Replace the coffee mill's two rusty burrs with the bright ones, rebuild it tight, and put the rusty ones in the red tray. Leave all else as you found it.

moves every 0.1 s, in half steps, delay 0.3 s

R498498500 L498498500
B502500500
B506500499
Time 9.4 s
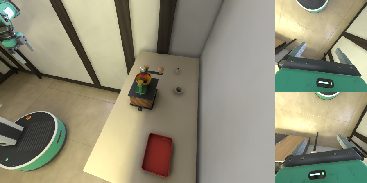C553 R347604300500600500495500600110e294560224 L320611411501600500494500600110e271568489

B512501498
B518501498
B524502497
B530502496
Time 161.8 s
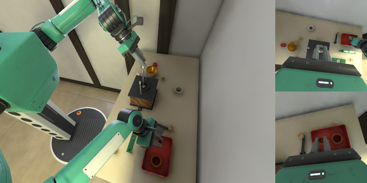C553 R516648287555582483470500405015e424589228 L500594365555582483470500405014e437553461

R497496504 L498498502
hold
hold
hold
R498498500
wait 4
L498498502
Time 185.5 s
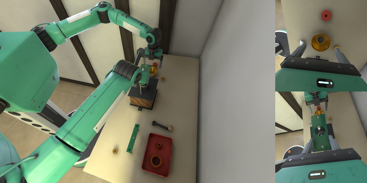C553 R496613357519577561595500470055e434573245 L514646416500600500595500470101e439578469

R498522500 L496526499
R498538500 L496540499
R498548500 L496544501
R498552498 L498534502e505514493
R496548497 L498518500
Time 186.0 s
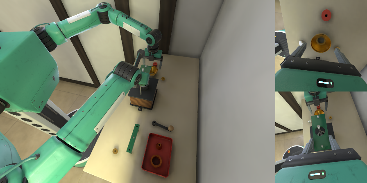C553 R496616357520577561595500470055e434574245 L514649416500600500595500470101e439579469

R496538499 L498506498
R498526500 L496504499500500500460
R498518500 L498500500500500500460
R496512499 L498500500500500500460
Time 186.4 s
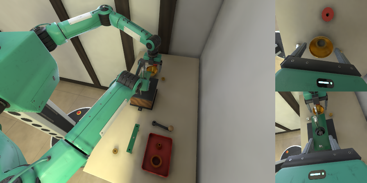C553 R496627357519577561595500470055e435579245 L514657416500600500595500470101e439582469

R496506499 L498498498500500500460
L498498498500500500490
L498498500500500500490
R498498500500498500500 L498498500500500500490
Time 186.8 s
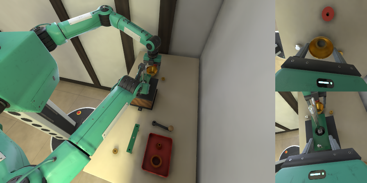C553 R496632357519577561595500470055e435582245 L514658416500600500595500470082e440583469

hold
hold
hold
R498498500500500500519
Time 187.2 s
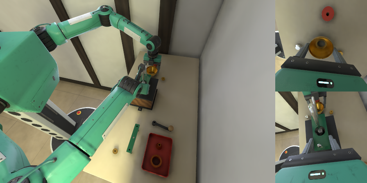C553 R496632357519576562596500471055e435582245 L514658416500600500595500470082e440583469

R498496500
hold
R498494498 L498496500
R498482498 L498482500
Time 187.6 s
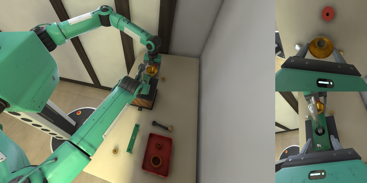C553 R496632357519577562596500471074e435582245 L514658416500600500595500470082e440583469

R496462499 L498460500
R496428499e497462504 L497426495
R496400499e497450506 L493398491e497456495
R496386499 L491380480e500448488
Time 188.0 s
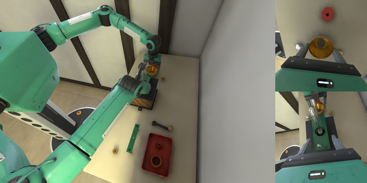C553 R497628357519577562596500471074e435581245 L514654416500600500595500470082e439581469

R496386497 L489376470e501446482
R497404491498500500500 L485382455e507448471
R495430483496500501471 L483388442e508450465
R492468466489500504500 L480396428e512454455
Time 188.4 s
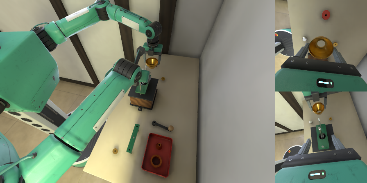C553 R496609357519577562596500471074e434572245 L513634414500600500595500470082e438574469

R489504447483500505500 L476402417e515456448
R485538422477500506500 L471412408e516460442
R480560401470502507500 L470420402e515460436
R478572393466502510500 L470428402e514460429
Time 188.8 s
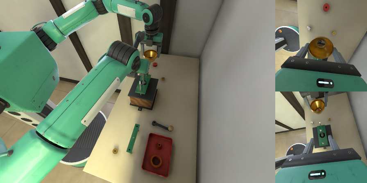C553 R495598352517580557596500471045e432564245 L510611401500600500595500470082e439562463

R477574388466500510500 L470430404
R477572388466500510500 L474442416
R476572390464500510500 L477458431
R477568395463500512500 L484488451
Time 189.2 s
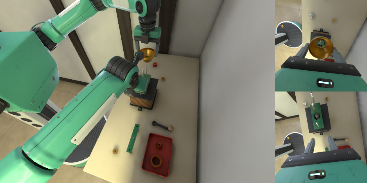C553 R491611331512592538595500470045e428563238 L504594380500600500595500470082e442553450

R479566399466500510500e487504482 L489518470
R482558414472500507500 L494554487
R485552434479500506500 L496576497e511532506
R490554462487502504500 L498588502e510536510
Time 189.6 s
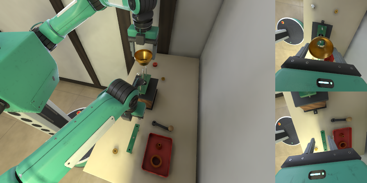C553 R487626307504599514595500470045e423565231 L500589366500600500595500470082e443549440

R496556485494502501500 L497586504e513538508
R496546497 L496576501
R498530502 L496560501
R498514502 L498542502
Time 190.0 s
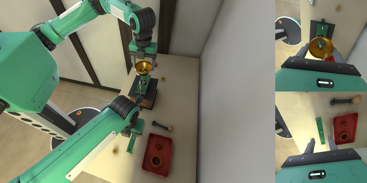C553 R484639295500600501595500470045e421567228 L499605365500600500595500470082e445554441

L498526502
L498510502
hold
L498498502
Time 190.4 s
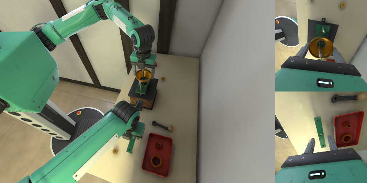C553 R484645295500600500595500470045e422570228 L499618365499600500595500470082e447561442

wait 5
R499498504 L495498503
hold
hold
hold
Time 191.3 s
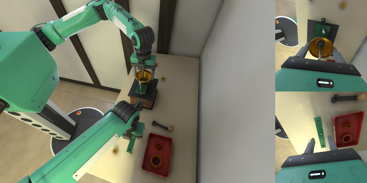C553 R484645295500600500595500470045e422570228 L499619365500600500595500470082e447562443

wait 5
L498500502
L498504500
L498506500
L498508502
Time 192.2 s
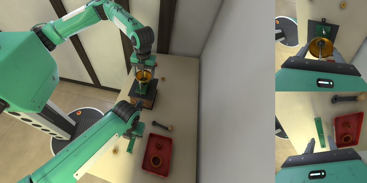C553 R484645295500600500595500470045e422570228 L499619365500600500595500470082e447562443

L498508502
L498510502
L498508502
L498508502
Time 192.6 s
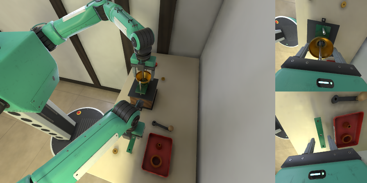C553 R484645295500600500595500470045e422570228 L499620365500600500595500470082e448563443

L498504502
hold
hold
R498510502 L498498500500500498519
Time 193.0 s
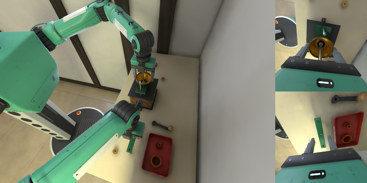C553 R484645295500600500595500470045e422570228 L499623365499600500595500470082e448564443

R498526502500498500500 L498496500
R496540499
R496542499 L498494502
R498534502 L498480502e499488492
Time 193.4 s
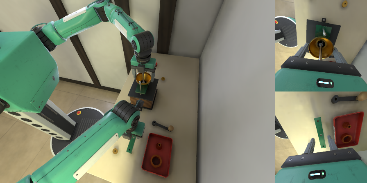C553 R484646295500600500595500470045e422571228 L499623365500600500595500470097e448564443

R500520502 L498460502e495478493
R498508502 L498424502e494468489
R498502502500500500460 L498398502500498500500e490460486
R498500502500500500460 L501392504500492500500e489456484
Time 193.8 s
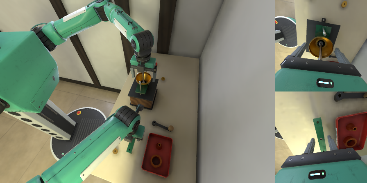C553 R484654295500600500596500470045e423575228 L499621365500600500595500470101e448563443

R498500500500500500461 L508402512500484500460e491462484
L520434526500462500460e493476491
L534468540500438500460e497488495
L546496552500416500464e500498500
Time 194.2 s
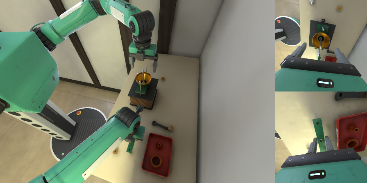C553 R484656295500600500596500470023e424576229 L499603366500600500596500472101e445554441

R500500502 L553514558500398500500e502506502
L549536557502390500500e506514501
R498500502 L542556550502388500500e508522503
L537570545500386500500e509528506
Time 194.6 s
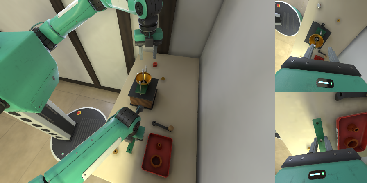C553 R484656295500600500596500470023e424576229 L506594373500600500599500514042e443550441

L533578542500386498500e511532506
L534580540502386498500e512534500
L532580538502388500500e513534494
L532578538500388500500e514536492
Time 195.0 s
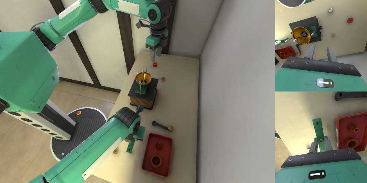C553 R484656295500600500596500470023e424576229 L516605384500600500557500582042e444553443

L532578538500388498500e516540491
L534578538500388498500e517542487
L532576538500392498500e519544483
L527568533500404500500e515542482
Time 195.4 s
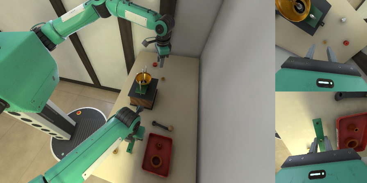C553 R484656295500600500596500470023e424576229 L525625393500600500466500594042e447562443

L522562528500420500500e513542482
L513562517500450498500e511538484
L505564509500478498500
L500550502500494500500
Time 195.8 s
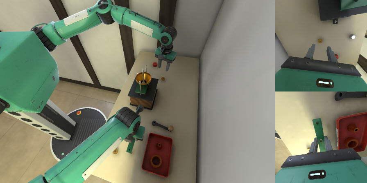C553 R484656295500600500596500470023e424576229 L531639400499600500414500552042e449568442

L496534501500498500500
L496514499
hold
hold
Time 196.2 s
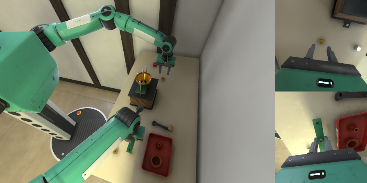C553 R484656295500600500596500470023e424576229 L534653402500600500405500530042e451576440

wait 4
R498484502 L498510502
R499462504 L498526502
R502428514e502468511 L498540500
R503402529e506454521 L500542500
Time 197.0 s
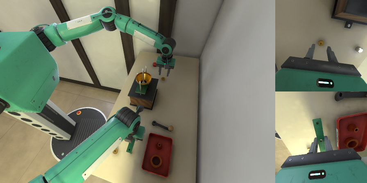C553 R484656295500600500596500470023e424576229 L533654402500600500405500530042e451576440

R508392548e516450537 L498534502
R511392565e525452553 L498520502
R512396573e528456560 L498508502
R511396575e527456566 L496504501500500500460
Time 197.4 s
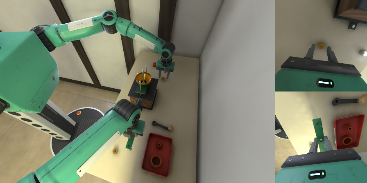C553 R485643298500600500596500470023e423569230 L534662402500600500405500530042e452581439

R511396575e525454569 L496500501500500500460
R513396575 L496500499500500500462
R513396575 L498498500
R514400573
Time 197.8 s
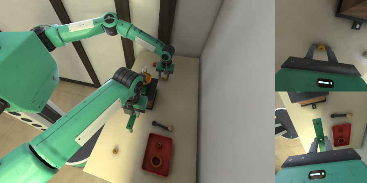C553 R488620313500600500596500470023e428559241 L534665402500600500405500530038e452582439

R513400577
R514408584
R518430598
R520456607
